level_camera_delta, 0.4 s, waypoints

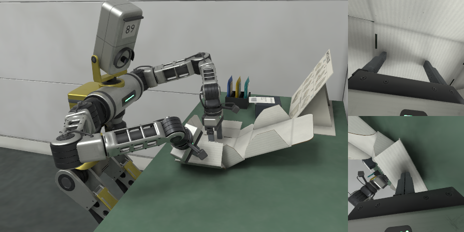R 55 575 1046, 36 70 61, -50 70 -51, 0. L 142 646 1258, 9 100 -3, -35 0 -94, 100. Base. Camera 661, -1 39 92, 100 4 0

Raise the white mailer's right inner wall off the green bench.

R479505439497502496505 L496513498500501501501 B500500500
